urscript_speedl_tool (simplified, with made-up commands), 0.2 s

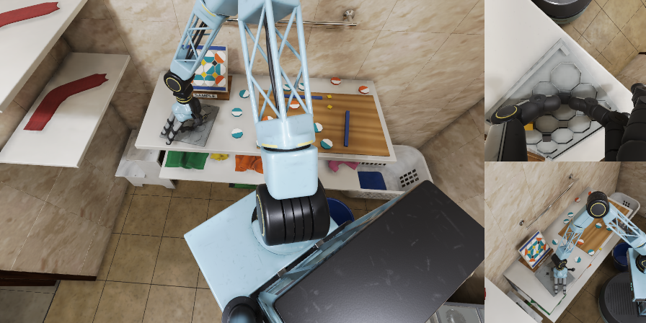R -231 821 625, -5 100 -3, -85 -6 -52, 12, tips 0 -20 158, 30 118 162, 0 15 160, -30 116 164. Camera 853, 0 88 48, 100 0 0

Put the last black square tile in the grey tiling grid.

speedl(in_tool([-0.002, 0.010, 0.011, 0.00, 0.01, -0.17]), a=5)
rq_move(240)
set_thumb([0.000, 0.000, 0.000])
set_index([0.000, 0.000, 0.000])
set_middle([0.000, 0.000, 0.000])
set_ring([0.000, 0.000, 0.000])
